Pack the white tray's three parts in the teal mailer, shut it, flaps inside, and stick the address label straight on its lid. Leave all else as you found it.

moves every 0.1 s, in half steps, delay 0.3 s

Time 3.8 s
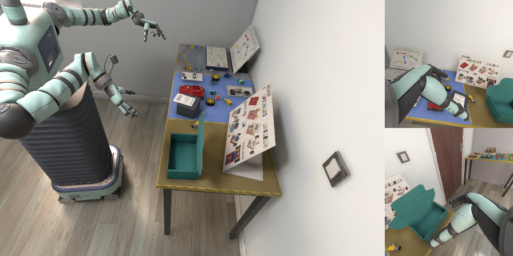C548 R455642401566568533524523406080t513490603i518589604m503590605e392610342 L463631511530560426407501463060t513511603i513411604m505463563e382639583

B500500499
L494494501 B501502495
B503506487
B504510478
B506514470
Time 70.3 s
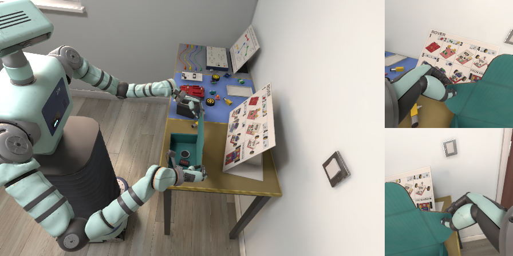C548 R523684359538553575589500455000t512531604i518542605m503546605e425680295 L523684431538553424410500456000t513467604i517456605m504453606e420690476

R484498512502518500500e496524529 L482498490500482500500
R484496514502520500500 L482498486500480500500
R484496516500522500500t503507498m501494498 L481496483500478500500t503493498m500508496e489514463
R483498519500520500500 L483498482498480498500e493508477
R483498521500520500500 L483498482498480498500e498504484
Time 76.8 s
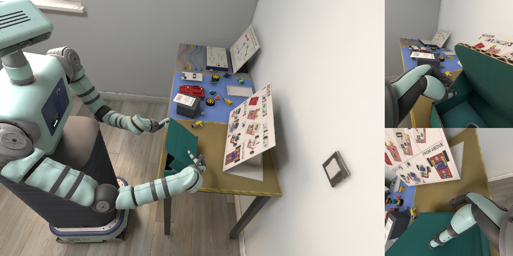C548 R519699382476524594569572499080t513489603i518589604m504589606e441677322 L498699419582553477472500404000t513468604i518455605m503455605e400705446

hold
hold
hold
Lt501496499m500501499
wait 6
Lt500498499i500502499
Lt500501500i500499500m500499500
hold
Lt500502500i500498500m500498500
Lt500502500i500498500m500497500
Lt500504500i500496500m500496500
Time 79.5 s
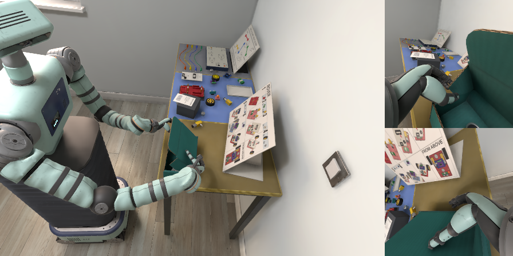C548 R518700382476524594569572499080t513489603i518589604m504589606e440678321 L498699419582553477472500404019t513477604i517445605m503444605e400705447

L462482491515508492500t499500500e484506518
L472476486521512491500e498502527
L481472483527516488500
Rt498501500 L485470480528518486500
L485468480529516488500
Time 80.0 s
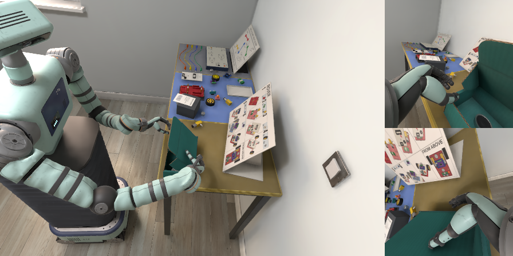C548 R518700382476524594569572499080t513489603i518589604m504589606e440678321 L486697418582552477469507405019t513477604i517445605m503444605e392708450

L485468480531516487500
L485470480530518486500
Rt498502500 L487470480528518486500
L487470478529518488500e533484532
Rt498503500 L488470475529518488500e539482531
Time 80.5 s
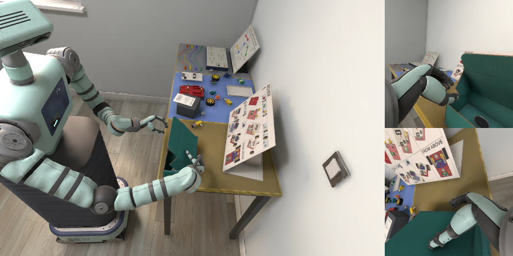C548 R518700382476524594569572499080t513489603i518589604m504589606e440678321 L482690413584550478459533415020t512477604i517445605m503444605e395707458

L490470473530518486500e538480525
Rt498503500 L494470471530518486500e539478521
Rt499504500 L495472468529516488500e543474518
L497474466529516488500e544474514
L501474464529518488500
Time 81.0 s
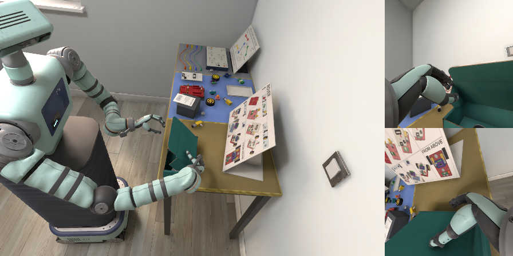C548 R518700382476524594569572499080t513491603i518589604m504589606e440678321 L479683407586546478451560437020t512477604i517445605m503444605e403703466

Rt499501501 L502474459528518486500
L504474459530518486500
L504476459531518487500
L504476461529518488500e549458503
L503478465525516488500e545458504
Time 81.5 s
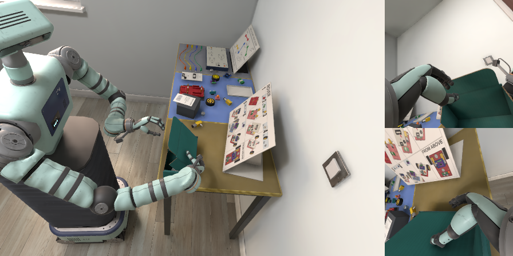C548 R518700382476524594569572499080t513494603i518589604m504589606e440678321 L480675396588541476453582468020t512477604i517445605m503444605e415696469

L502482469521512491500e536464501
Rt500500499 L501486480515510494500
L500490488510506497500
L497492494
L498494498502502500500
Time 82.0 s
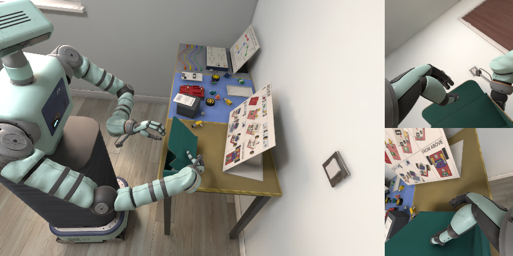C548 R518700382476524594569572499080t513495604i518589604m504589606e440678321 L481670386588539474459591495020t512477604i517445605m503444605e427686470

L498496500
hold
hold
hold
hold
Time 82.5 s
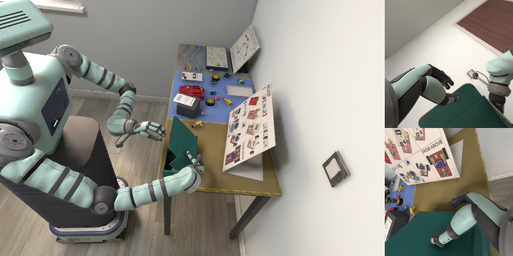C548 R518700382476524594569572499080t514495603i518589604m504589606e440678321 L482668383588539473461592503020t512477604i517445605m503444605e429683470

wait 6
Rt498500500
R496496501500500502500 L502494500498500502500
R493496497503502504500 L508486501499500508500
R493496491503506506500 L516482500502500514500
R490496487503508508500t499500500 L524486499500502514500
R490494485503508510500 L526498498500502512500
R490494487501508510500 L526514498
R493494493501506508500 L522520499
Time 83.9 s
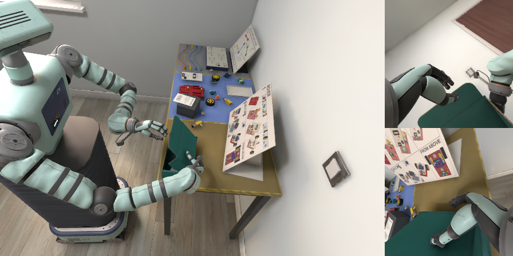C548 R518699381478522595567574498080t513494603i518589604m504589606e439678320 L484667383586544473455589503020t512477604i517445605m503444605e430682469

R493496495503504506500t500497500 L516520500e504494501
Rt500496500 L508514501e504494501
Rt501496500 L502504502
R498496500
hold
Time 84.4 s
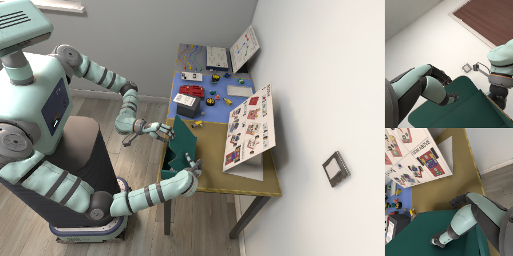C548 R516699378482518597561580496080t512494603i518589604m504589606e437680317 L491671382583548472451587503020t512477604i517444605m503444605e432680469

Rt500499500
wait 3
Lt500495500i500504500m500504500
hold
Li501500500m500505500
Lt500496500i500498500m500505500
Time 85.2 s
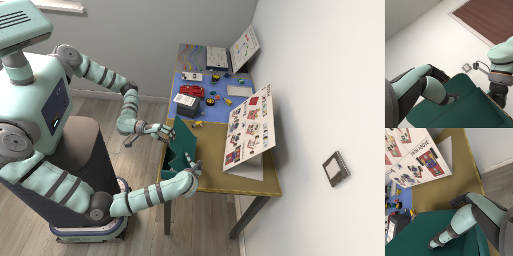C548 R516699378482518597560580496080t513489603i518589604m504589606e437680317 L492672383583548472451587504020t512477604i517444605m503444605e432680469

Lt500496500i500498500m500499500
Lt500496500m500499500
Lt500496500
Lt500496500
Lt500496500
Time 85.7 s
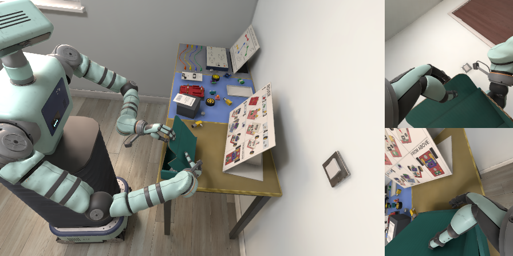C548 R516699378482518597560580496080t513489603i518589604m504589606e437680317 L492672383583548472451587504011t513470604i518444605m503448606e432680469

Lt500496500
Lt501495498i500505499m500503499
Lt500498500i500503500m500503500
Li500505500m500503500
Lt500501500i500501500m500501500
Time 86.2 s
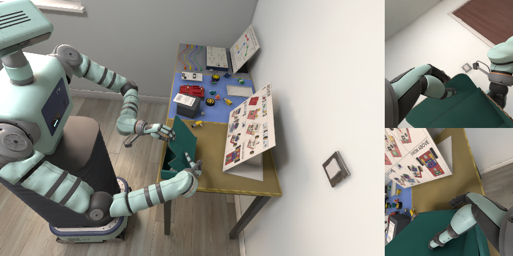C548 R516699378482518597560580496080t513489603i518589604m504589606e437680317 L492672383583548472451587504006t513464604i518444605m503447606e432680469

Lt501492496i500506498m500503498
Lt502484492i499510496m500506497
Lt502481491i499512495m501507497
Lm501507497
Lt502484492i500512495
hold
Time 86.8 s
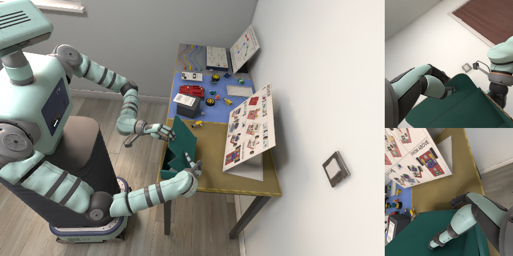C548 R516699378482518597560580496080t513489603i518589604m504589606e437680317 L492672383583548472450587504000t513460603i517449605m504450605e432680469

L494502501499500490500
L488508502497500476500
L484514502497500466500
L486516502497498462500e492512497
L488518502497500462500e495510493
L492518501497500462500e494510489
L492516501497500462500e493510483
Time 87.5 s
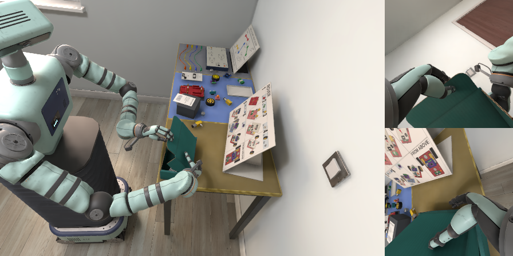C548 R516699378482518597560580496080t513489603i518589604m504589606e437680317 L490673383588538472461592502000t514460603i518449605m504450605e430683469

L492516501495500464500e493510479
L494518501495500464500
L496518501497500466500
L498518500498500472500
L500516502497500480500
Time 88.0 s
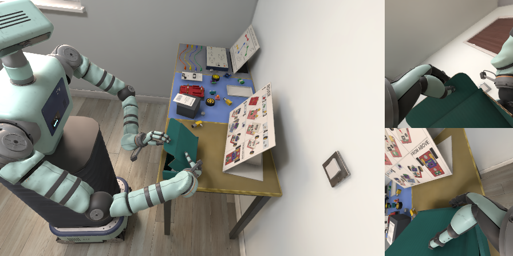C548 R516699378482518597560580496080t513489603i518589604m504589606e437680317 L488677383596504472495600500000t514460603i518448605m504450605e428686466

Rm499498500 L500514502499500490500
Rm498496500 L502514502t501486493i499514495m500508496
L504516501
Rm497493501 L506516501501500504500
L506518501501500506500t500488494i499515494
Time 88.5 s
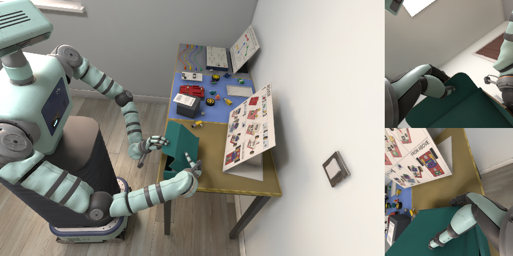C548 R516699378483518597561579496080t513489603i518589604m505593605e437680317 L487682383594480472521598498000t514459602i518448605m504449605e426688460

Rm497491501 L506518501501500510500
Rm496490502 L506514501
Rm496489502
Rm496489502
Rm496488502
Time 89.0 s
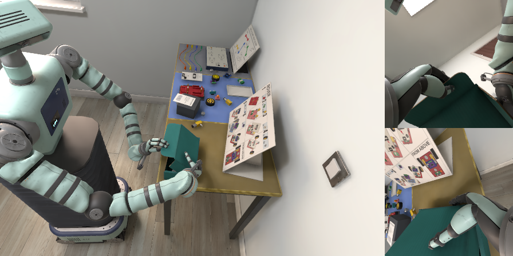C548 R516699378483518597561579496080t513489603i518589604m505594604e437679317 L487686383594482471518598498000t513458602i517448605m504448605e425690459

Rm496488502
Rm496487502
hold
Rm496487502
Rm496487502
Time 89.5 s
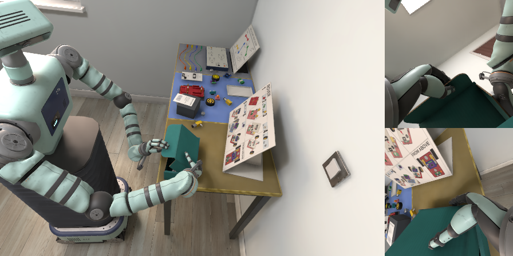C548 R516699378483518597561579496080t513489603i518589604m504593604e437680317 L487687383594483471517599498000t513459602i517449604m504448605e424690459

hold
Rm497487502 Li500513496m500510496
hold
hold
hold
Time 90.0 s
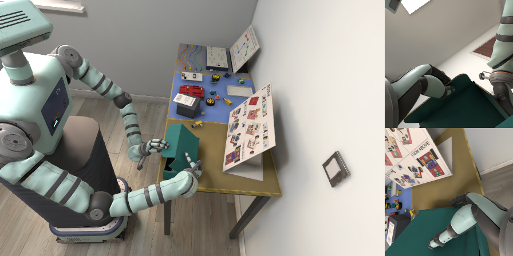C548 R516699378483519597561579496080t513489603i518589604m503590605e437680317 L487687383594483471517599498000t513459602i517449604m504449605e424690459

Rm499488501
hold
hold
Rm499489501
hold
Rm499489501
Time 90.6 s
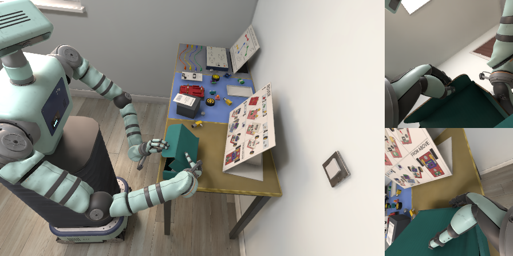C548 R516699378483519597561579496080t513489603i518589604m502589605e437680317 L487687383594483471517599498000t513460603i518450604m503449605e424690459

hold
Rm499489501
hold
Rm500490501
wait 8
Rm499491500
hold
L502498502
hold
hold
Rm498492501
L502498502500498502500
hold
Rm499492502
Rm499493502
hold
